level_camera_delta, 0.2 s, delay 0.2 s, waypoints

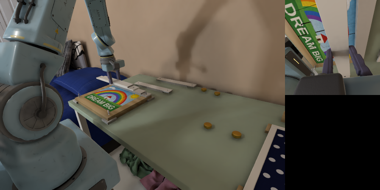R -171 244 711, 0 100 0, 72 0 70, 35. Base. Camera 341, -4 42 91, 100 10 0

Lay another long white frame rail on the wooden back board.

R426503427500500500490 B499500500
